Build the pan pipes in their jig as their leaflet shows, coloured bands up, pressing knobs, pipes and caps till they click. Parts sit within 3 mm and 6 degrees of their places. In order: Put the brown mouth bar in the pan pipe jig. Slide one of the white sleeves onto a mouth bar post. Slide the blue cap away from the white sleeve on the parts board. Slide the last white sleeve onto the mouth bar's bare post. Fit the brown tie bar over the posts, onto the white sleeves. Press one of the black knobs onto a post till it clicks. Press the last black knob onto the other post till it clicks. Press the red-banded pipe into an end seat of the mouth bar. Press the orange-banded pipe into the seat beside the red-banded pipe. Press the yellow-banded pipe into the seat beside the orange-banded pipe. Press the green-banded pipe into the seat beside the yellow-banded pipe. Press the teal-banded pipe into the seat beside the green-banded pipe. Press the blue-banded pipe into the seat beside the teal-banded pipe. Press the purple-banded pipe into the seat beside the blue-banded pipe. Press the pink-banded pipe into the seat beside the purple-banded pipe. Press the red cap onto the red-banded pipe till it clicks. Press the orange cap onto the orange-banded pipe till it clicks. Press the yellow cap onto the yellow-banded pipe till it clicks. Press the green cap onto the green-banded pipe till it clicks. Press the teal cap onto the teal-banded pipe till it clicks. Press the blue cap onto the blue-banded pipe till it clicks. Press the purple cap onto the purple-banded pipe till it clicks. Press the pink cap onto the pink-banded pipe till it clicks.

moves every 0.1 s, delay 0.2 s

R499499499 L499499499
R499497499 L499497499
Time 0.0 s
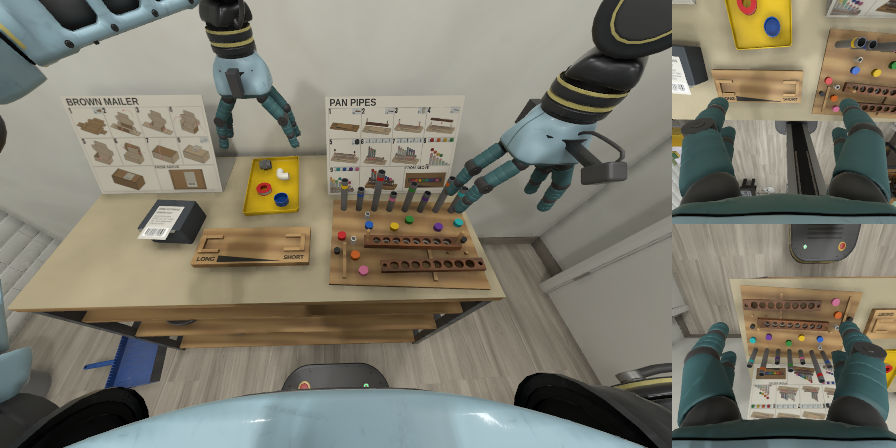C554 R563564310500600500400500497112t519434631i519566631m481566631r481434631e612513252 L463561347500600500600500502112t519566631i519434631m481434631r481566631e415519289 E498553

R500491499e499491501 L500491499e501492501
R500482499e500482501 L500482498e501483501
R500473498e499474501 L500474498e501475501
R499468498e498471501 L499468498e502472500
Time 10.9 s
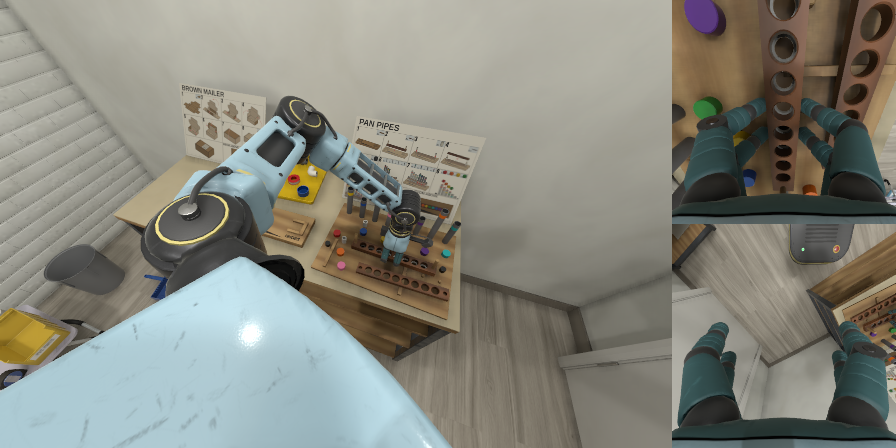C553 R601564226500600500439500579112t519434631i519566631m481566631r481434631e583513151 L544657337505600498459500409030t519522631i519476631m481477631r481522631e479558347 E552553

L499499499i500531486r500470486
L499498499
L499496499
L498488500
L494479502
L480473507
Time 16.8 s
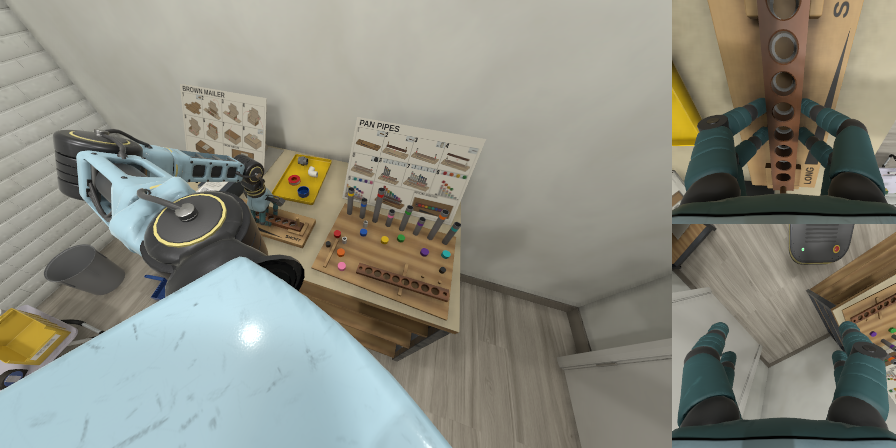C553 R601565226500600500439500579112t519434631i519566631m481566631r481434631e584513151 L438656375500600504467504406028t519522630i519478630m481478630r481522631e410555318 E552553

L516466493501499502500t500505500i500495500m500495500r500505500e491496486
L532462488501497504500t500506500i500494500m500494500r500506500
L552466482502495507500i500496500m500496500
L566475478502494510500r500503500
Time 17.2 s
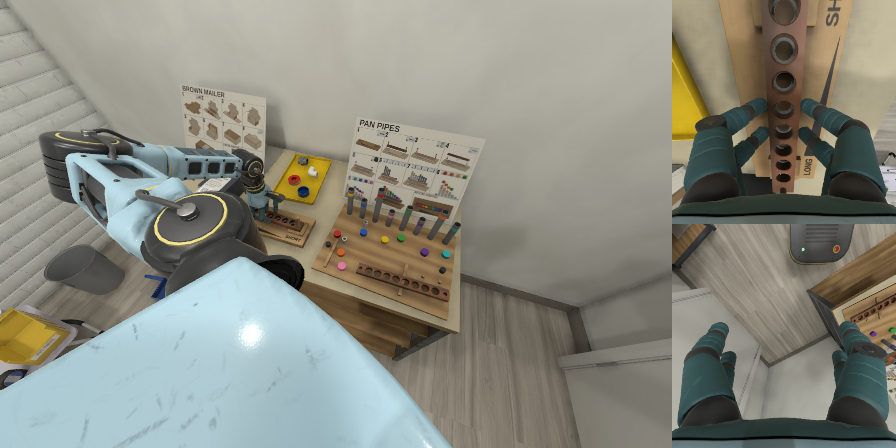C553 R601565226500600500439500579112t519434631i519566631m481566631r481434631e584513151 L440650374500600504466504406034t519525630i519474631m481475631r481525631e408554315 E552553

L575485475501493512500
L578494474501492513500
L578501474501492512500
L577508474501492512500
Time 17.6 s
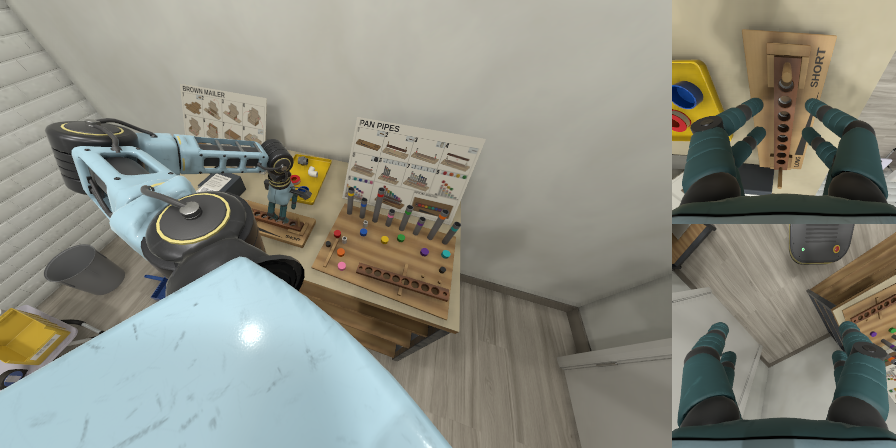C553 R601565226500600500439500579112t519434631i519566631m481566631r481434631e584513152 L464640367486599506473502404043t519529630i519471631m481471631r481529631e417553327 E552553

L573515475501493510500e576508547
L567520476501495507500e577508536
L551521482
L534518487500499501500
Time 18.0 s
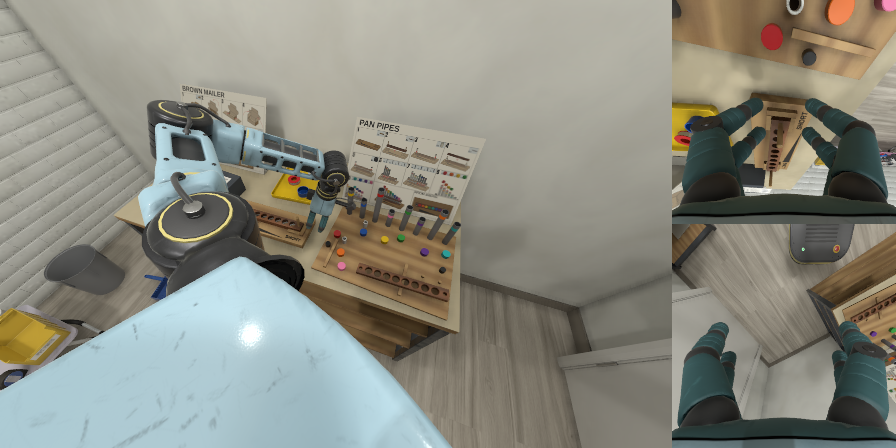C553 R601565226500600500439500579112t519434631i519566631m481566631r481434631e584513151 L490644358471596505482500402043t519529630i519471631m481471631r481529631e442556344 E552553

L517511492
L506505496
hold
hold
